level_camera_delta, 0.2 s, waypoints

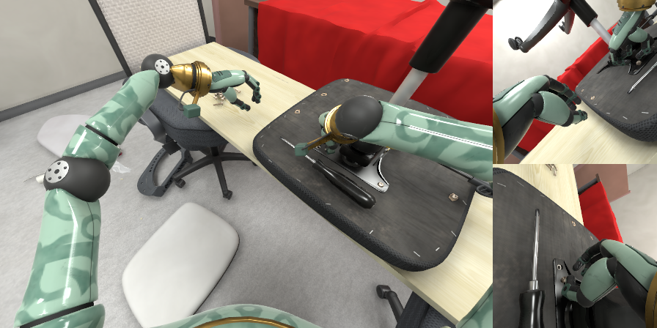R 185 334 329, 27 96 8, 2 -9 100, 4, tips 15 27 91, 15 52 92, 5 36 61. L 6 283 410, 45 88 16, -76 47 -44, 13, tips 14 -33 105, 17 -60 106, 4 -58 106. Camera 416, 0 78 63, 100 0 0

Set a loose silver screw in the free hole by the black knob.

R510504494504499504501t500500500i500500500m500500500 L500500500500500500501t500500500i500501500m500500500
